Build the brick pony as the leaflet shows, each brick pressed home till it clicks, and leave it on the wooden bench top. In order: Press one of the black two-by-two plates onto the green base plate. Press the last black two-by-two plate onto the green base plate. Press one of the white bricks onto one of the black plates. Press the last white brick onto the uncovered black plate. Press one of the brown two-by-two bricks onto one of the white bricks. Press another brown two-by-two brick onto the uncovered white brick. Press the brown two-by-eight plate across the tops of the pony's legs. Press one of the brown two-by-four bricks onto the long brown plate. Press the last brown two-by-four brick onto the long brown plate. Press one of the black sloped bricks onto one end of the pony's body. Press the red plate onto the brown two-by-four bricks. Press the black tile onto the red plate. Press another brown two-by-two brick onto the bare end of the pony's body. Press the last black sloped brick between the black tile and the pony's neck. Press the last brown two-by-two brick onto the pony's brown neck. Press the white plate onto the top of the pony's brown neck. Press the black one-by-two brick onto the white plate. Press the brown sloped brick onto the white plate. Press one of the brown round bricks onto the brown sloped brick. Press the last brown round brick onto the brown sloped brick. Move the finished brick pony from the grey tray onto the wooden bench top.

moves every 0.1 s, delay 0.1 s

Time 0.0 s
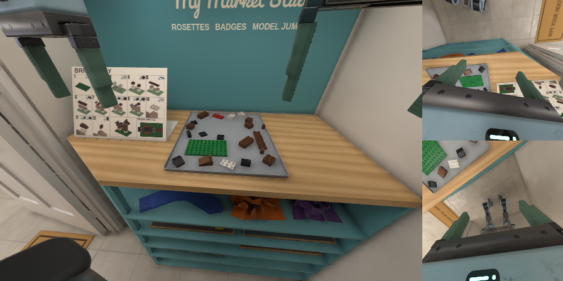C535 R534514287499600500593501462110e586492240 L446520305500600500408500538110e383485264 E523535

hold
R500497499e501505506 L500497500e498501503
R499490499e501506512 L500490499e496499508
R499482500e499494508 L499482499e496493509
R500475500e496481500 L499476500e498487507
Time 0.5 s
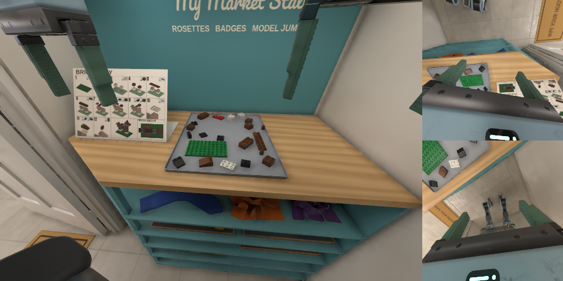C535 R534513287499600500593501462110e586496243 L446519305500600500408500538110e383487266 E523535

R500473499e495477497 L500474500501500500500e500484505
R500477499501500500500e496479497 L500476500e500483504
R500481501e498480497 L500480500e499483503
R501484501500500500500e499481498 L500484501e499483503
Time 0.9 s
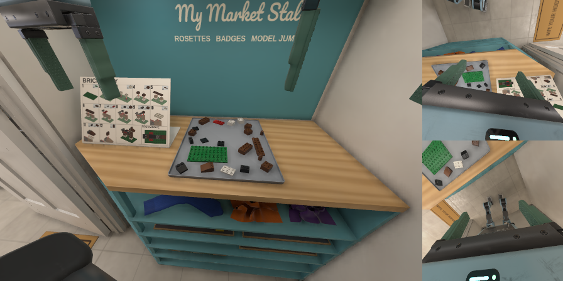C535 R535511289500600501593501462110e585496244 L447517308500600501408500539110e383490271 E523535

R501489502499500500500e501485499 L500489501499500500500e499486504
R501497502 L501497501e499494504
R500501501
hold
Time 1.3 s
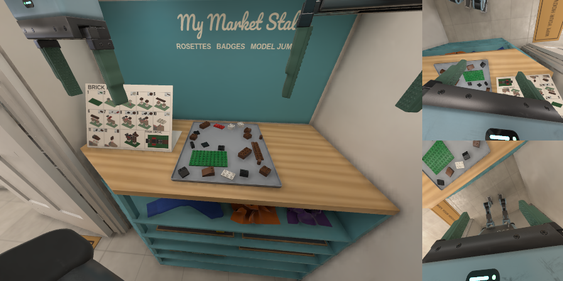C535 R536514291500600500593500462110e586496246 L448520310500600500408500539110e383490274 E523535

hold
hold
R503508497500498500460 L494509499500500500460
R507518494500497500460 L487521499500500500460
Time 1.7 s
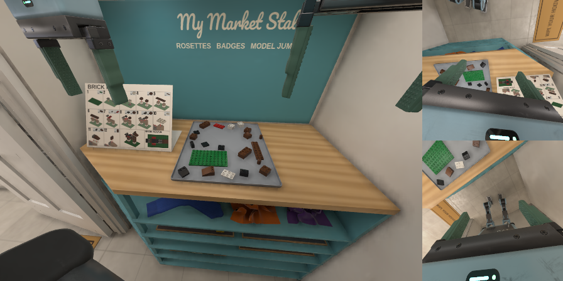C535 R536514291500600500593500462108e586496246 L447520309500600500408500539110e383491274 E523535

R509525491500496500460 L478535498500500500460
R509527490500495500460 L470547496500499500470
R509529490500494500473 L464556494
R509527491500494500500e519514494 L465556495
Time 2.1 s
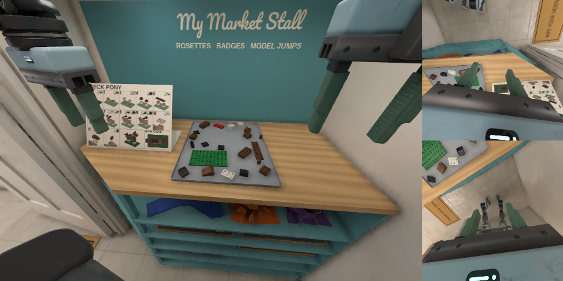C535 R540526287500600500595500469050e594502244 L436537308500600500407500538060e373502274 E523535

R506518493 L477538496
R503508496 L489518498
R502503498500499500500 L495507499
R502503499 L496507499
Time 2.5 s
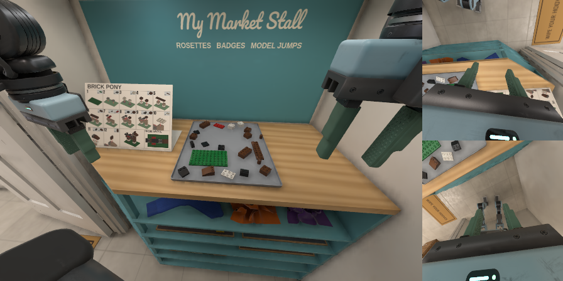C535 R542532285500600500596500473044e600506242 L428551307500600500407500538060e362523275 E523535

R501503500500499500500 L495507499
R501503499 L495507500
R501503499 L496506500
R501503499500499500500 L496506499
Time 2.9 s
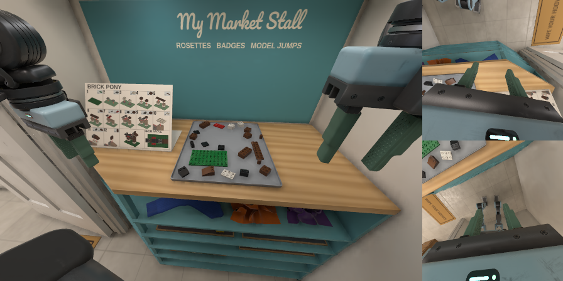C535 R543533284500600500597500474044e601507242 L426554306500600500407500538060e361527275 E523535

R501504499 L496507499
R501503498 L495508499
R502503498 L496507499
R502503499500499500500 L496507500
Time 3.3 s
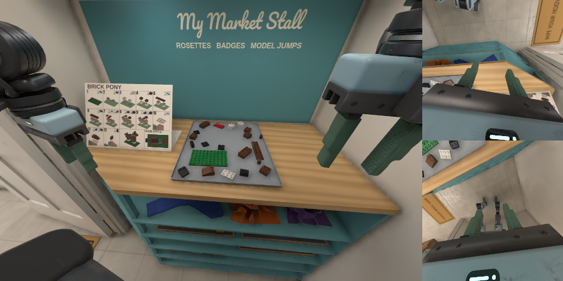C535 R543535284500600500597500475044e602508242 L424557306500600500407500538060e360533275 E523535

R501503499 L495507500
R501503499 L495507499
R501504499 L496507499500501500500
R501504499500499500500 L497507499
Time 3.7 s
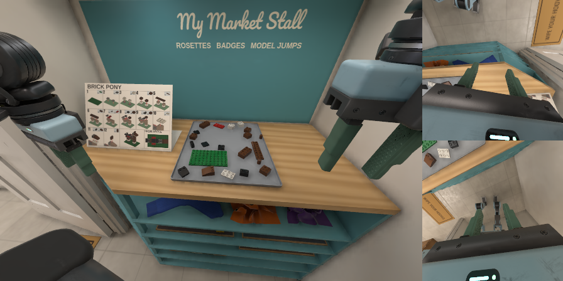C535 R544536283500600500597500476044e603508242 L422560306500600500408500538060e359539275 E523535

R501503499 L496507499500500500500
R501503499e500501500 L494507500500499500500e498511497
R501503499e502500498 L494507500e497507495
R502504498500499500500 L493509499e496507493
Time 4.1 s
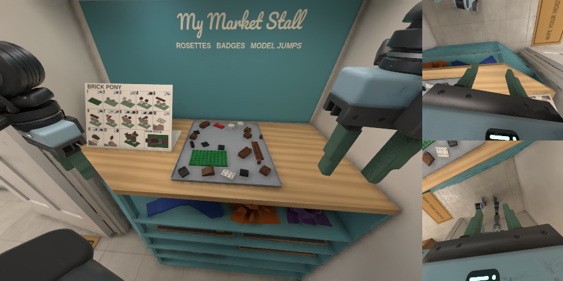C535 R544538283500600500597500477044e604510242 L420563306500600500408500538060e359544275 E523535

R502504498e502501498 L492510498e495508491
R501503499e502504500 L492510499500499501500
R501503499500499500500e501503500 L493509499
R501503499 L495507499
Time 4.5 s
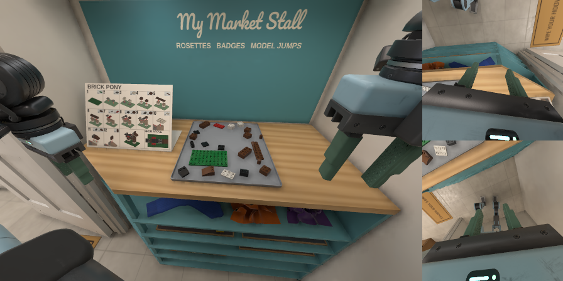C535 R545539282500600500597500478044e605510241 L418566305500600500407500538060e358547272 E523535

R501503499 L496507499
R501503499 L496507499
R501503499500499500500 L496507499
R501503499 L495507499
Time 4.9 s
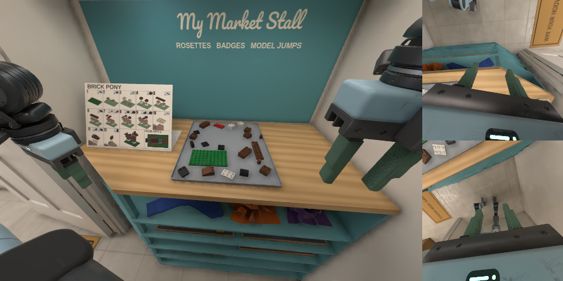C535 R545541282500600500598500479044e606511240 L416569305500600500407500538060e357550270 E523535

R501503498 L495507500
R501504498500499500500 L495508499
R502504499 L496508499
R502503499 L496507499
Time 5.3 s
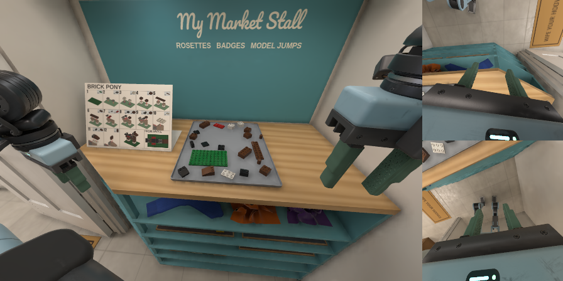C535 R546542281500600500598500480044e606512240 L414573304500600500407500538060e356553268 E523535

R501503499 L496507500
R501504499499499500500 L494508499
R504513496499497500500 L483526498e495519476
R508523492500496500500 L471548495e494533457
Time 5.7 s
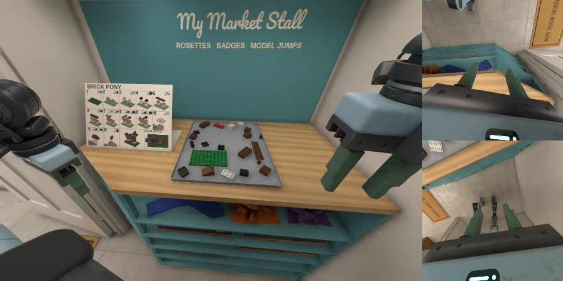C535 R546544281500600500598500481044e607513240 L411577304500600500408500538060e355556265 E523535

R509528489501495500500 L465561493e497539447
R510529489500494500500 L466564492e501534446
R510528490500494500500 L470563491e502521448
R510527491500495500500 L475563491e503511456
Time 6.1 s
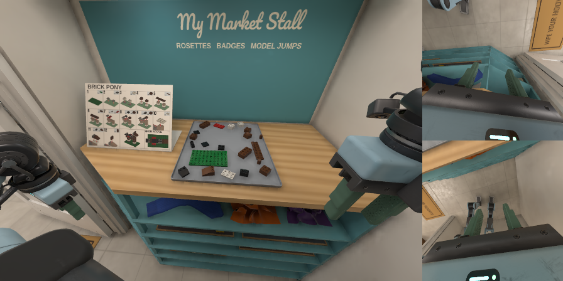C535 R551556277500600500599500489044e613519237 L397603301500600500407500538060e354571244 E523535

R510526491500495500500 L479564489499500501500e499494466
R509527490500495500500 L481567487e498486476
R507523492500496500500 L484570484498500501500e499492484
R506516495500497500500 L488571480497500502500e501500494
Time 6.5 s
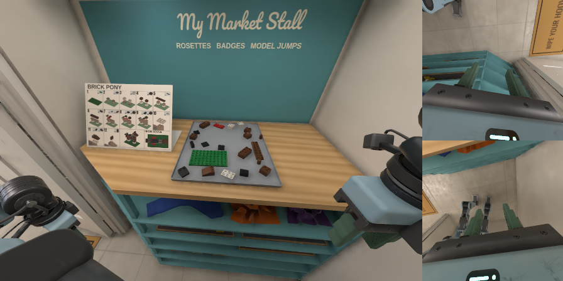C535 R555568272500600501600500496044e619526233 L388631296500600498407500538060e354570229 E523535

R503508497 L493570478496500502500e497493509
L496570477496500502500e494485528
R500500500 L498562478496500502500e494483541
L500551480497500502500e498487547
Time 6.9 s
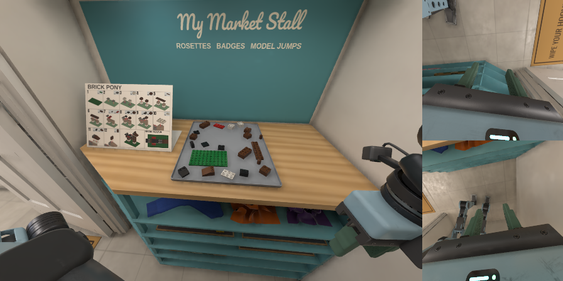C535 R556571271500600501600500498044e621529231 L386662287497600492407500538060e353567233 E523535

L502544481498500501500e502499536
L503543480498500500500e506517517
L505545476497500501500e510536497
L507548473496500501500e513545482
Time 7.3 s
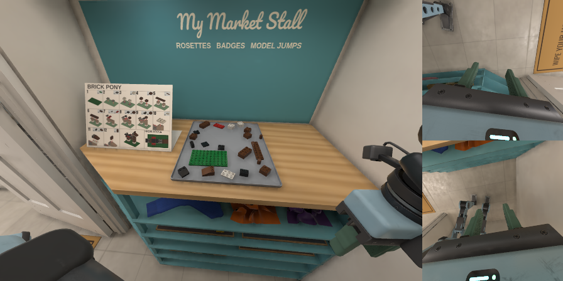C535 R556571271500600501600500498044e620529231 L386682278495599488407500538060e353567248 E523535

L510552468496500501500e519551475
L513558462496501501500e524551476
L517559458496501501500e525545490
L519558456496500502500e526539500
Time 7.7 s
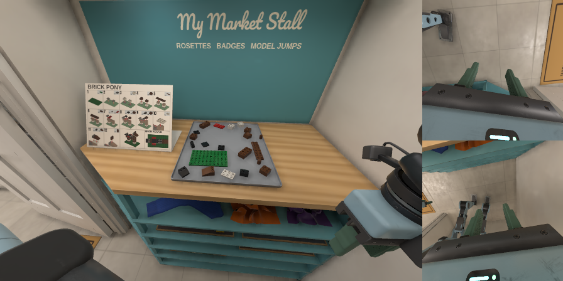C535 R556571271500600501600500498044e621529231 L390705264493598482408500538060e361588239 E523535

L520555455496500502500e529538499
L522552453496500501500e533538494
L523551450496500501500e538537492
L524549450497500502500e543536492
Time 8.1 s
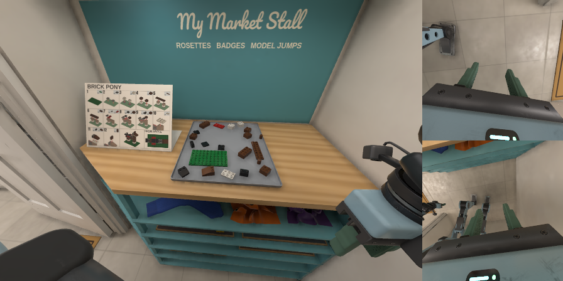C535 R556571271500600501600500498044e620529231 L399729244491597476407500538060e374605238 E523535

L524546453497500502500e547534495
L521542457497500501500e550531499
L517536464498501501500e551526500
L514529471e552522499
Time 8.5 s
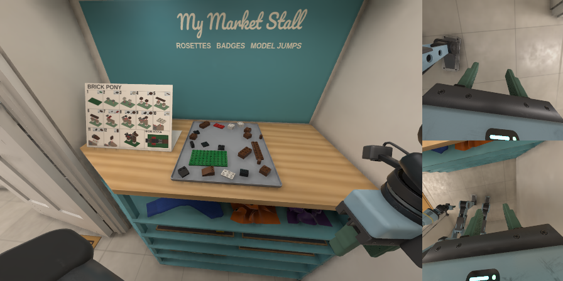C535 R556571271500600501600500498044e620529231 L409749225489595472407500538060e394620236 E523535

L511521480499500500500e547516498
L506514489e537511498
L502507495e522506499
hold
